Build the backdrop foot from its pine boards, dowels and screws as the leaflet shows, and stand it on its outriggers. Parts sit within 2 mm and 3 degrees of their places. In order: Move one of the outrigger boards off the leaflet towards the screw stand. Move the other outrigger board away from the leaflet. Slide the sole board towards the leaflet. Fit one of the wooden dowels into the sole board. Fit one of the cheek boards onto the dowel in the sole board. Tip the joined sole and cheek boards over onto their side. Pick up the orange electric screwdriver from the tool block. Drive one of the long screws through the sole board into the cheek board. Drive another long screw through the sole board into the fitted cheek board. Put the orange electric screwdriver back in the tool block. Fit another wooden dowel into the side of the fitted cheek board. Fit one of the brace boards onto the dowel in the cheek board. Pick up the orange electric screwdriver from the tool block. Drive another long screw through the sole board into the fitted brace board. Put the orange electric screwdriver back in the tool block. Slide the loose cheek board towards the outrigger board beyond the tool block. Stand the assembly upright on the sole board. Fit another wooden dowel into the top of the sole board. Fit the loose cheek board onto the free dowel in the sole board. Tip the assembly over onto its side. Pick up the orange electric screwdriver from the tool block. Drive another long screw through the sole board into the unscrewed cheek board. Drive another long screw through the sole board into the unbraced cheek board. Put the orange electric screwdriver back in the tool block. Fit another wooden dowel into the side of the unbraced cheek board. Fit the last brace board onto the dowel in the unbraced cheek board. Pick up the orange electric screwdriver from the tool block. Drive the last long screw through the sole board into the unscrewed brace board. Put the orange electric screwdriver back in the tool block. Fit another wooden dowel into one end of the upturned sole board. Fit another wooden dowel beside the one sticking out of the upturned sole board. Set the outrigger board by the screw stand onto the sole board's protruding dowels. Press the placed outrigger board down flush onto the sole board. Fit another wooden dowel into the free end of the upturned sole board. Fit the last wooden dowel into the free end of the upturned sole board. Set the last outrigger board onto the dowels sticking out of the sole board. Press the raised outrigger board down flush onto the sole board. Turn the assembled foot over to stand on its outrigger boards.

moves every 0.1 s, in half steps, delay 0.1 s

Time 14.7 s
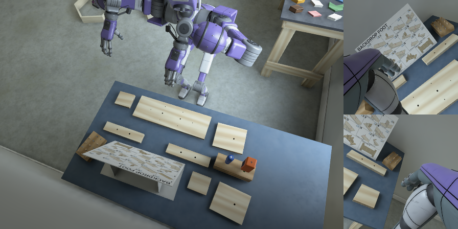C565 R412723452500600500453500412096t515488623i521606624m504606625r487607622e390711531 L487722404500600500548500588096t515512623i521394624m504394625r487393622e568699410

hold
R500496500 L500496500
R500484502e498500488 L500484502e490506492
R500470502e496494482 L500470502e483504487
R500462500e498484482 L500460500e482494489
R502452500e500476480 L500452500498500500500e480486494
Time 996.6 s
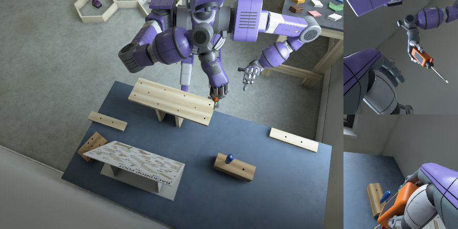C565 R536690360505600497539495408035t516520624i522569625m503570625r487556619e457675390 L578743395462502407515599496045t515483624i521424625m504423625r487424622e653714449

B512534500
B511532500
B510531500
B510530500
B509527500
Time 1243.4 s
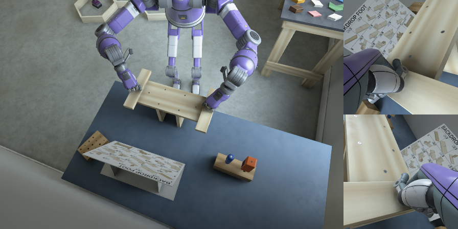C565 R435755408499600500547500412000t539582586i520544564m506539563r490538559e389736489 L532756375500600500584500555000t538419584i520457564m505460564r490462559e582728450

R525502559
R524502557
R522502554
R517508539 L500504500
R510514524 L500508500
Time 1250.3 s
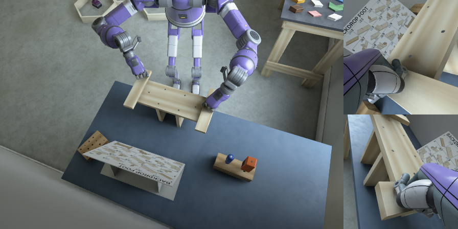C565 R442757425501600496547496412000t537582584i520543564m506539562r490538559e384737500 L532757375499600498584503555000t537419583i520457564m505460563r490462559e582729451

Rt494507496
R500538504t494506494 L502524499
R499532503t494503493 L502520499
R499518503 L503512501
R497506499t504499502 L503504501
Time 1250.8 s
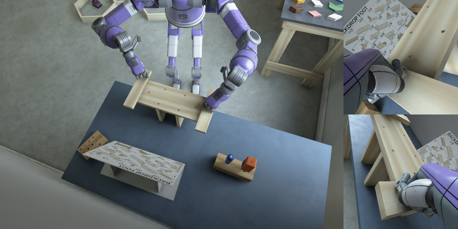C565 R442757425500600497547497412000t536584583i520544563m506539562r490538559e384737499 L532757375499600498584502555000t537420583i520458564m505460564r490462559e582729451

R493498486t504500502 L502500499t500497500
R487492469 L500498500
R482492453t501501500 L500498500
R477496444 Lt500498499
R475498441
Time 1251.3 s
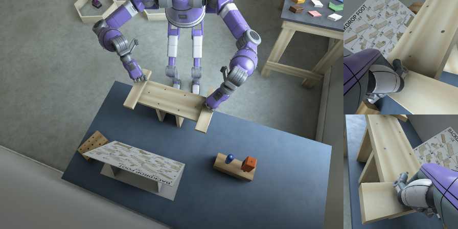C565 R438756416500600501547501412000t541582586i520544564m506539563r490538559e387737493 L532757375500600500584500555000t538419585i520457564m505460564r490462559e582728451

R477500440 L500500500
R476502443
R478504446
R483510461 L500504500
R490514476 L500506500
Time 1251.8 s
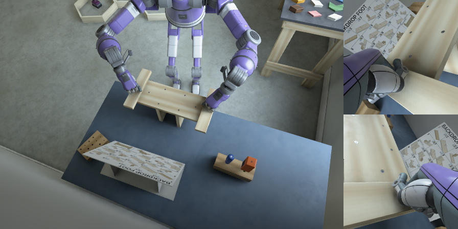C565 R432756402500600501548501412000t541582586i520544564m506539563r490538559e392736485 L532757375500600500584500555000t539419585i520457564m505460564r490462559e582728451

R495518489 L500510500
R499524498 L500516500
R497532499t496500498 L500520500
R498540501t497498500 L499524498t497498497
R498542501t498496501 L499528498t497499498
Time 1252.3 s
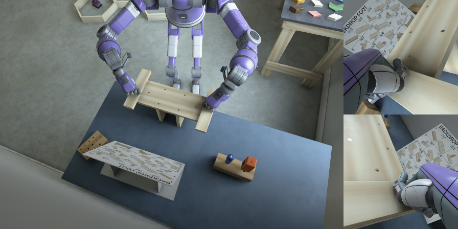C565 R432757400501600498548498412000t539582584i520543564m506539562r490538559e393737484 L532757375499600498584502555000t539418585i520457564m505460564r490462559e582729451

R498544501t499495502 Lt498500499
Rt499495501 Lt498501499
Rt499496500 L501528497
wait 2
R497538504t498506502 L502524499
R497530504t496508501 L502520499
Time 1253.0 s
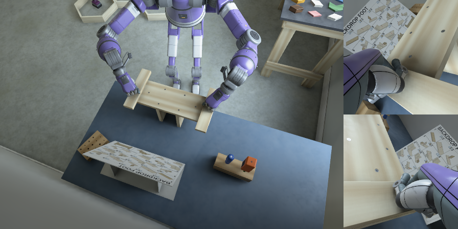C565 R432757400500600496547496412000t537579581i520542563m506538561r490538559e393738485 L532757375499600497584503555000t537419583i520457564m505460563r490462559e582730451

R497518504t495510500 L502512499
R499506507t494509497 L502504499
R504498518t493507494 L499500498t500498500
R513492531t497503497 L500498500
R518492547t501500498 L500496500
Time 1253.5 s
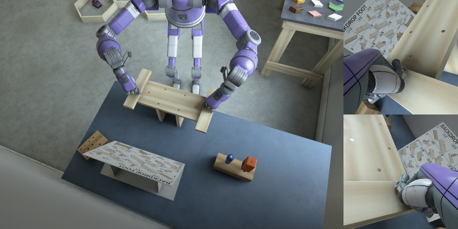C565 R432757403500600500547500412000t536584587i520545563m506539563r490538559e392737485 L532757375500600499584500555000t538419584i520457564m505460563r490462559e582729451

R521496557t503500499e476496532 L500498500t500498500
R525500559t502500499e475496535
R525502559
R524502557t500501499
R522504554
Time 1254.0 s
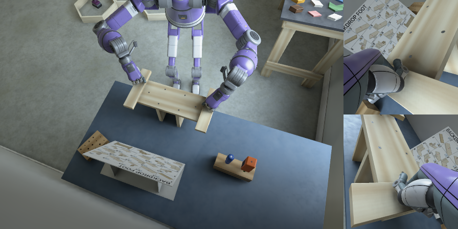C565 R439756420499600500547500412000t540582587i520544564m506539563r490538559e386737495 L532756375500600500584500555000t539419585i521457564m505460564r490462559e582729450

R517508539 L500504500
R510512524 L500508500
R505518511 L500512500
R502524504t496501497 L500514500
R501532502t497498499 L502520499
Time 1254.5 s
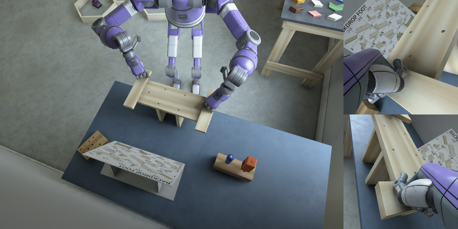C565 R442757426500600499547499412000t540582586i520544563m506539563r490538559e384737498 L532757375500600499584501555000t539419585i521457564m505460564r490462559e582729451

R501540502t498496501 L502526499t497498497
R499542503t499496501 Lt497499498
R499544503t499496501 L502528499t498500499
Rt499497500 Lt498500498
L503528501
hold
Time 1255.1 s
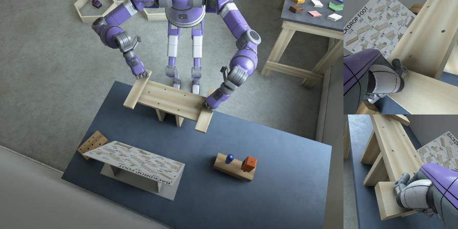C565 R442757425501600496547496412000t537580581i520542564m506538562r490538559e384737499 L532757375499600497584503555000t537419583i520457564m505460563r490462559e582730451

R500544504t501504502 Lt498499498
Rt497506502 Lt499498500
Rt496507500 Lt500498500
Rt494507497 Lt500498500
R499540503t494505495 L502526499t497498498
R499532503t495502495 L502520499t497498496
R499520503 L502512499t497498497
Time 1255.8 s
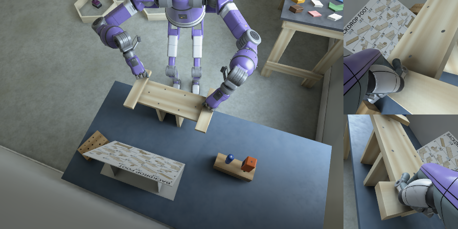C565 R442757425501600496547496412000t536584584i520544563m506539562r490538559e384737499 L532757375499600498584502555000t537418584i520457564m505460564r490462559e582730451

R498506501t503499502 L502504499
R496488493t503500502 L503500501t499498500
R493470481 L501498502t500499500
R488456470t501501500 L500498500t500499500
R484454463 L500498500
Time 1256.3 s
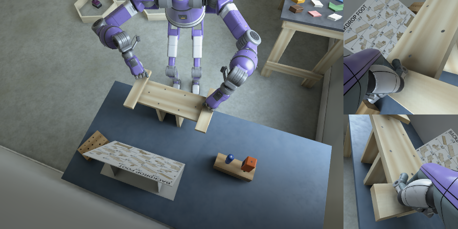C565 R441754424500600500547500412000t540582586i520543564m506539563r490538559e385736496 L532757375500600500584500555000t538419584i520457564m505460564r490462559e582729451

R485456461
R486460462
R489470472
R491482482
R496492491
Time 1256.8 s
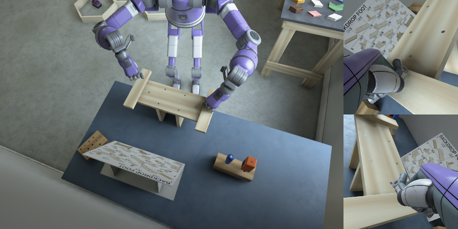C565 R437742414500600501548501412000t541582586i520543564m506539563r490538559e389731487 L532756375500600500584500555000t538419584i520457564m505460564r490462559e582729451

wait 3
R500500500
L500502500
hold
L500502500
hold
hold
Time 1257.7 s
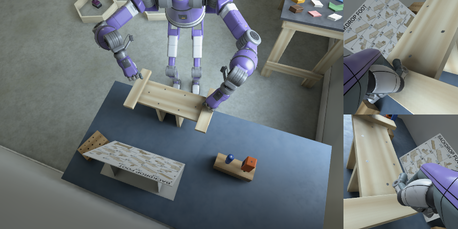C565 R437741413500600500547501412000t541582586i520543564m506539563r490538559e389731486 L532757375500600500584500555000t538419584i520457564m505460564r490462559e582729451

R500496500 L500490500
R500492500 L500476500
R500484500 L500458500
R500478500 L500442500
R500476500 L498434501
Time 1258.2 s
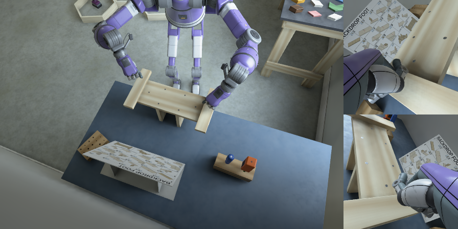C565 R437738413500600500547501412000t541582586i520543564m506539563r490538559e390730485 L532748375500600500584500555000t538419584i520457564m505460564r490462559e581724449

R498478501 L498440501
R498482501 L500452500
R500490500 L500470500
R502494499 L500486500
L500496500
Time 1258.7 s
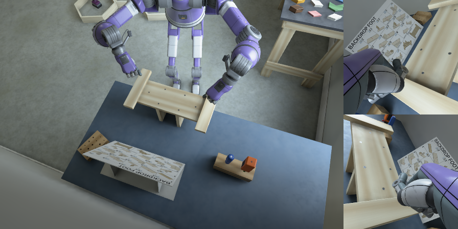C565 R436734413500600501547501412000t541582586i520543564m506539563r490538559e390728484 L532737375500600500584500555000t538419584i520457564m505460564r490462559e579718448

hold
hold
R490496507500502500500
R478488518500506500500
R460478533500510500500 L500500500
R449472545500514500500e466482548
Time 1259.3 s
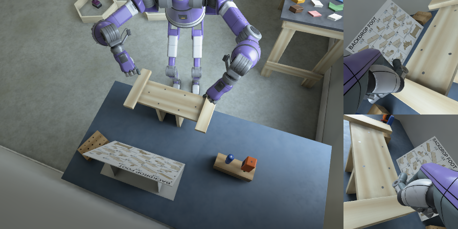C565 R434733415500600500545501411000t541582586i520543564m506539563r490538559e389727486 L532737375500600500584500555000t538419584i520457564m505460564r490462559e579718448

R441468551500516500500e463476556
R443468548500514500500
R458476536500512500500
R471486523500508500500
R486494512
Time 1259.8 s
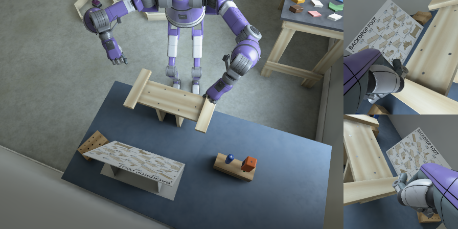C565 R420725427500600500534500406000t541582586i520543564m506539563r490538559e381722499 L532737375500600500584500555000t538419584i520457564m505460564r490462559e579718448

hold
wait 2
Lt501499501i500503504
Lt503512517i500507525m500502512r500502505
Lt499544538i501489553m500491540r500501528
Lt484576537i502451560m500459557r499479555
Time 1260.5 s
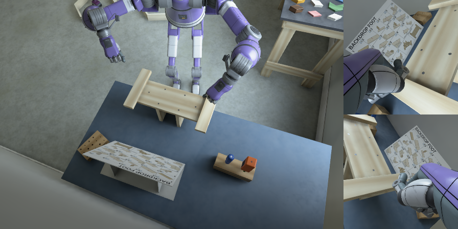C565 R419724429500600500532500405000t541582586i520543564m506539563r490538559e380722501 L532737375500600500584500555000t541426595i520464577m505462571r490464562e579718448

Lt476575521i501431534m499435546r498444555
Lt479554502i500448506m499444521r498429532
Lt487526495m499470503r499457509
Lm500490499r499481498
Lr500493498
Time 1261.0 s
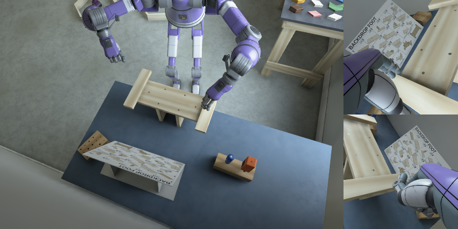C565 R419724428500600500532500405000t541582586i520543564m506539563r490538559e380722501 L532737375500600500584500555096t517509624i521396625m504397626r488400623e579718448

Lm500498500r500494499
hold
hold
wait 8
L509502513497500504500t500495502i500503501m500501500r500501500
L519506529492498506500t500488502i500511501m500507500r500507500
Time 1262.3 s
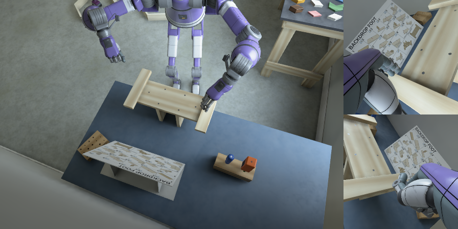C565 R418724428500600500532500405000t541582586i520543564m506539563r490538559e380722501 L532737375500600499584500555096t515513623i521394624m504393625r488393622e579718448

L536508551484496512500t500484501i500516501m500512500r500512500
L549510572478494515500t500487500i500513500m500512500r500511500
L555514584475494517500t500490500i500511500m500512500r500511500
R500498500 L554514587476494519500t500489500i500512500m500512500r500512500
L554514587476494519500t500488500i500511500m500512500r500511500
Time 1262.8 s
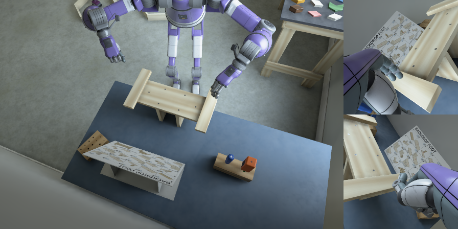C565 R419724428500600500532500405000t541582586i520543564m506539563r490538559e380722501 L545740394487597478579524557062t515492625i521416625m504412625r488411622e608729472

L552516588474494519500t500495500i500505500m500512500r500512500
L536518583472494520500t500497500i500503500m500505500r500505500
L514520573470494521500t500498500m500504500r500505500
L490524556469492524500t500495499i500504499m500501499
L472528547466492526500t501500500i500501500m500502500r500502500
